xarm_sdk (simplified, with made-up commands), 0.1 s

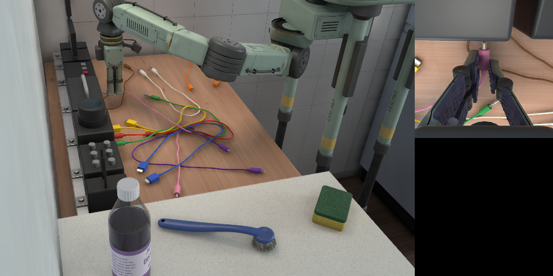R 753 -91 59, 0 1 -100, 0 -100 -1, 12. Base. Camera 931 1130 714, -31 -77 -56, -94 33 7
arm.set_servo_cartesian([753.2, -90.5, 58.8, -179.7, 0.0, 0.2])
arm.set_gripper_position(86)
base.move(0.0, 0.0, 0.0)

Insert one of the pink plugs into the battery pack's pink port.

arm.set_servo_cartesian([755.1, -90.7, 56.1, -179.9, -0.2, 0.4])
arm.set_gripper_position(1)
base.move(0.1, 0.0, 0.0)
